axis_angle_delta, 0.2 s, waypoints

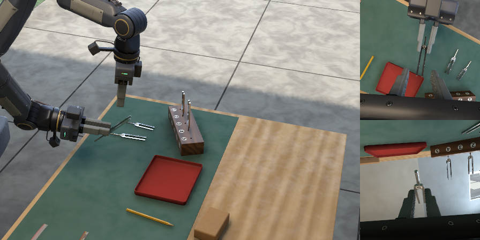R 481 219 125, 93 33 -16, -33 94 4, 17. L 527 230 233, -13 -6 -99, -42 91 0, 40. Camera 1181 -1035 1084, -30 78 -54, 93 37 2

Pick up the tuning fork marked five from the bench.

right position: 0.7 -0.8 1.5; rotation: 0.12 -0.85 0.52 8.7; gripper: 0.0
left position: 0.0 -0.2 0.0
